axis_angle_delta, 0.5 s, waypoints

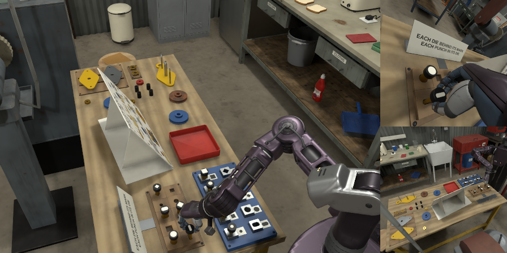R 440 82 887, 0 0 -100, 87 49 0, 22, tips 12 21 104, 20 56 106, 5 55 105, -8 34 53, -17 33 48. Base. Camera -82 446 1843, 63 -43 -65, -57 -83 1

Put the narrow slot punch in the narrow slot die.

position: 2.0 -5.9 5.3; rotation: -0.59 0.06 0.80 0.3; gripper: 0.7; thumb: 0.2 1.9 -0.5; index: -0.2 -1.1 -0.3; middle: 0.0 -0.7 -0.2; ring: 0.0 0.0 -0.4; little: 0.0 0.0 -0.3
base: 0.0 0.0 0.0
